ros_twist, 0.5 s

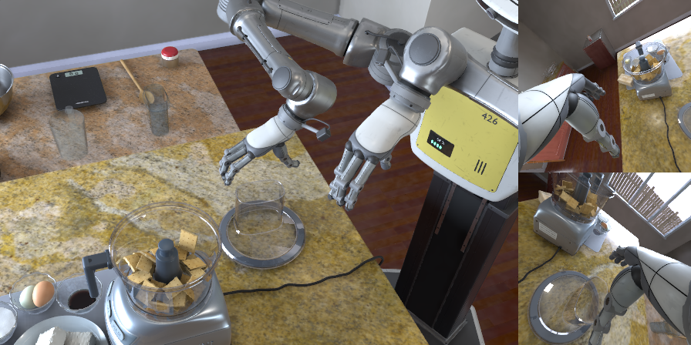R 465 -286 189, 0 0 -100, 89 -46 0, 104, tips 6 -32 119, 25 134 120, 7 135 120, -11 135 116. L 527 0 441, 0 0 -100, -100 0 0, 104, tips 9 10 133, 25 -112 135, 7 -113 135, -11 -113 131. Camera 1173 376 1157, -52 -49 -70, -72 70 4

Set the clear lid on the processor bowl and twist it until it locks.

right_twist: {linear: {x: -0.003, y: 0.001, z: -0.072}, angular: {x: 0.00, y: 0.00, z: 0.00}}
right_gripper: {position: 0.104}
right_thumb: {thumb_x: 0.000, thumb_y: 0.013, thumb_z: 0.014}
right_index: {index_x: 0.000, index_y: -0.014, index_z: 0.013}
right_middle: {middle_x: 0.000, middle_y: -0.014, middle_z: 0.013}
right_ring: {ring_x: 0.000, ring_y: -0.013, ring_z: 0.013}
left_twist: {linear: {x: 0.000, y: 0.000, z: 0.000}, angular: {x: 0.00, y: 0.00, z: 0.00}}
left_gripper: {position: 0.104}
left_thumb: {thumb_x: 0.000, thumb_y: 0.000, thumb_z: 0.000}
left_index: {index_x: 0.000, index_y: 0.000, index_z: 0.000}
left_middle: {middle_x: 0.000, middle_y: 0.000, middle_z: 0.000}
left_ring: {ring_x: 0.000, ring_y: 0.000, ring_z: 0.000}
